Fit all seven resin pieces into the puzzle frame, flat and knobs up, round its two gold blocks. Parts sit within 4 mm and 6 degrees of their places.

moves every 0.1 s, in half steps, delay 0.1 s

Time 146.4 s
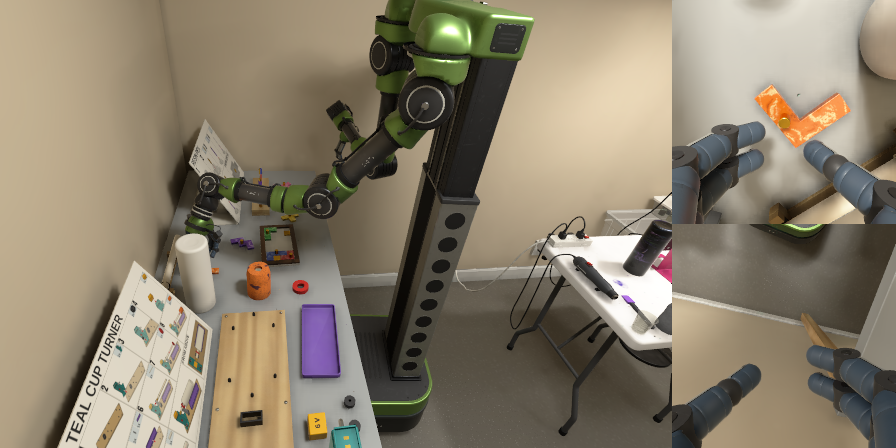C534 R527687655500600500411500454034t500474645i512525646m488525646e553653574 L410702487501600500444500417029t500523645i512478646m488478647e503635481

hold
hold
L506514499t500497500i500504500m500504500
L510528498t500496500i500505500m500505500
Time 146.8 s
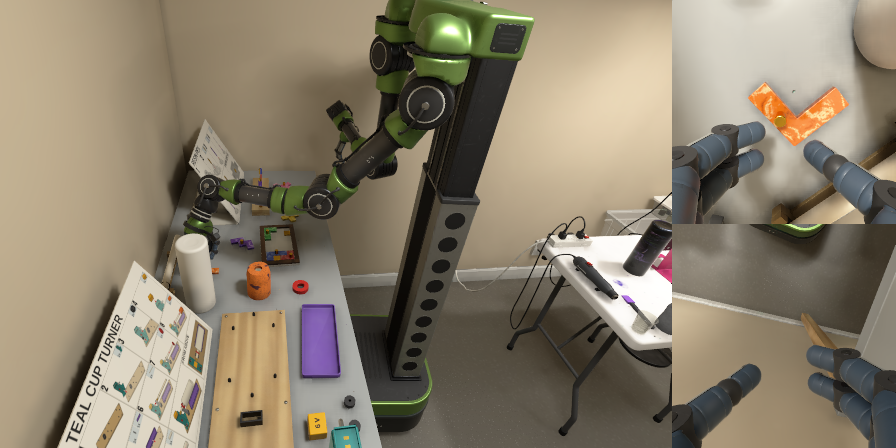C534 R527687655500600500411500454034t500474645i512525646m488525646e553653574 L409704487500600500440500420029t500523645i512478646m488478647e503636481

L510534498m500505500
L506532499t500496500i500505500m500505500
L504528499t500496500i500505500m500505500
L502526500i500505500m500505500
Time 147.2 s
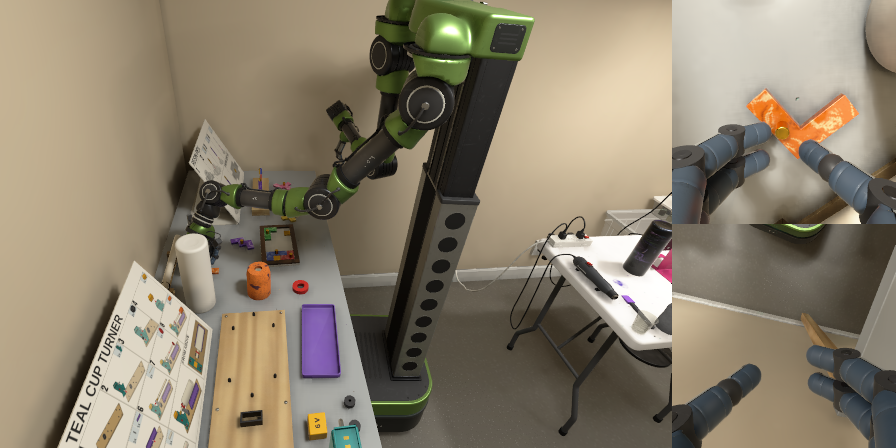C534 R527687655500600500411500454034t500474645i512525646m488525646e553653575 L410709487500600500440500420019t500519645i512483646m488483647e503636481

L502516500t500496500i500505500m500505500
Lt500496500i500505500m500505500
Li500505500m500505500
Lt500496501i500505500m500505500
